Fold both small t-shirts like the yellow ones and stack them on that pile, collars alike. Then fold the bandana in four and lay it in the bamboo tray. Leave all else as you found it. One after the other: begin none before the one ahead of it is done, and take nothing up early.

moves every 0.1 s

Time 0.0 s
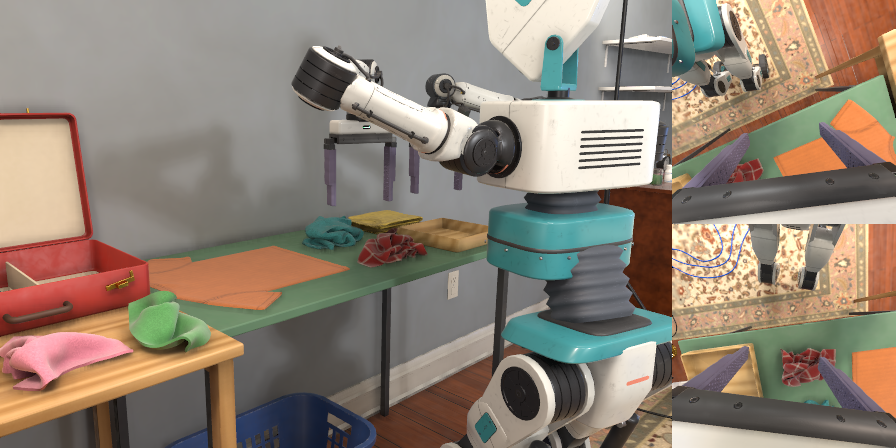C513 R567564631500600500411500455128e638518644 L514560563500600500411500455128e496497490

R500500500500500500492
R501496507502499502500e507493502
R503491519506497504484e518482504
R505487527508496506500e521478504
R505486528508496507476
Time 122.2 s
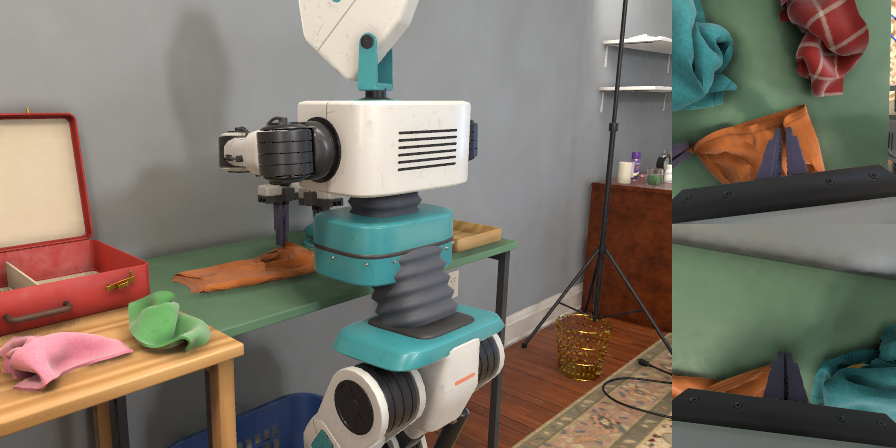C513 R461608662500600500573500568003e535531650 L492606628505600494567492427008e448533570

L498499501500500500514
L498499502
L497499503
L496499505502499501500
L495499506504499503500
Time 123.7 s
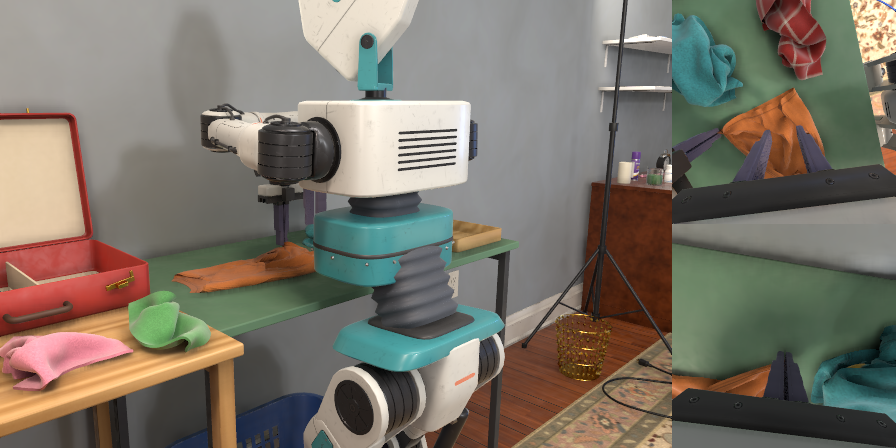C513 R461608662500600500573500568003e535531650 L486585623500600500550500414046e439521565

L489483489499517500500
L489484488499517500506
L488484487499518500500
L487484486500518500505
L485485485500517500500
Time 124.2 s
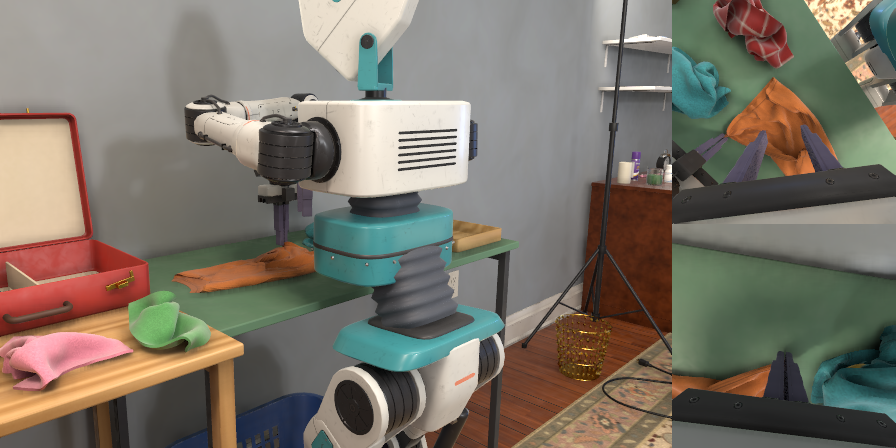C513 R461608662500600500573500568003e535531650 L481576618500600500522500402062e432517560

L485486485499517500506
L484487484499518500500
L483487483500518500506
L482488483500517500500
L481489482499517500505e486488481
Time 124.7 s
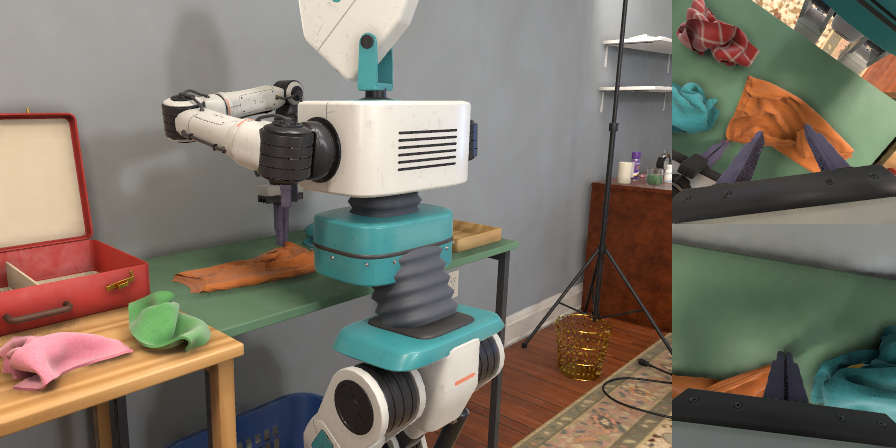C513 R461608662500600500573500568003e535531650 L471568608500600500485500401074e423514551

L481491481499518500500e485489479
L480492480499518500506e485495479
L478494479499517500500
L477495479500517500505e485497476
L477496478500518500500e485497474
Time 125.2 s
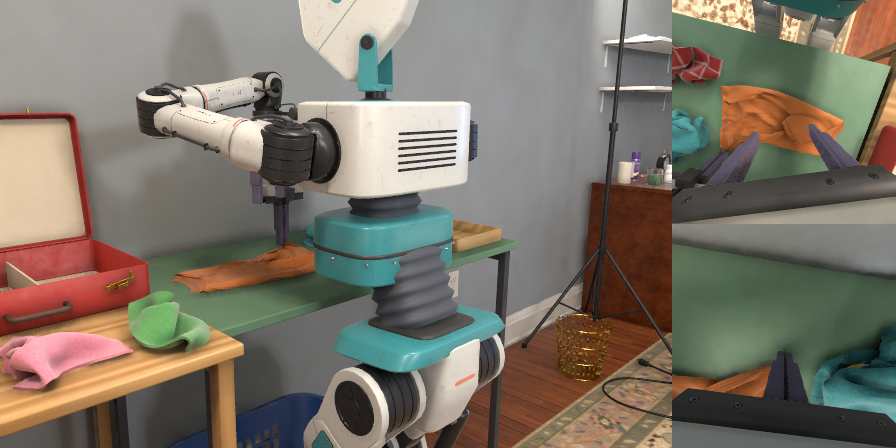C513 R461608662500600500573500568003e535531650 L459564597500600500453500412090e414511538

L478497479499516501500
L486499487499510501500
L495500496
hold
hold
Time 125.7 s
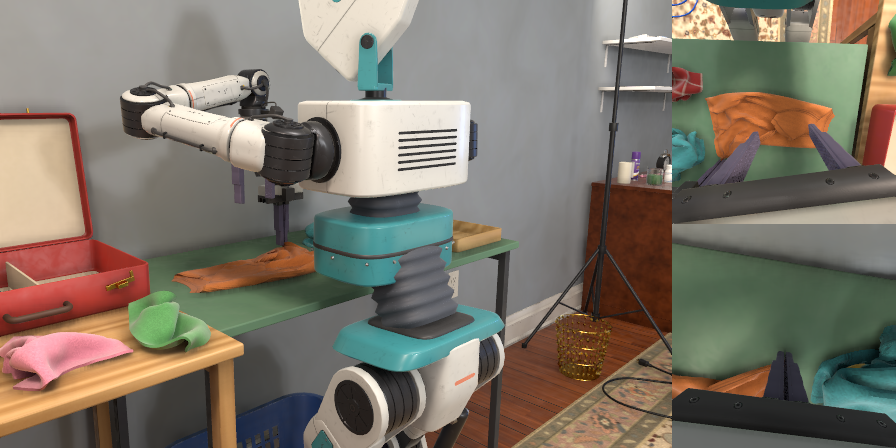C513 R461608662500600500573500568003e535531650 L453563591499600500440499420090e410511532

R501496500500493500500
R503492500500485500500
R504490500500482500500
R504491499500482500500
R504492499500482500500
